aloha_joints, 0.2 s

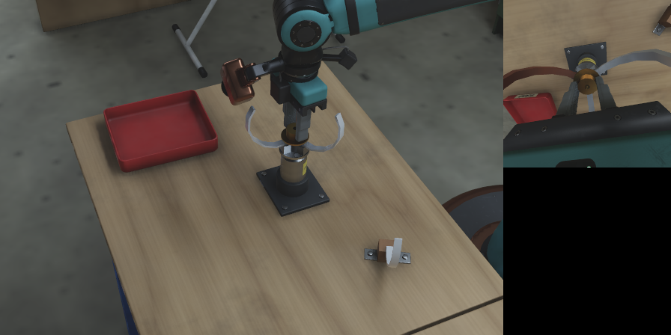R joints 10 -5 108 0 77 -22, 592 -91 156, 0 0 -100, -22 98 0, 31. Camera 906 810 988, -18 -69 -70, -97 25 0
[0.169, -0.091, 1.881, -0.001, 1.347, -0.392, 0.28]

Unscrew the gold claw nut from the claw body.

[0.169, -0.091, 1.881, -0.001, 1.349, -0.042, 0.42]
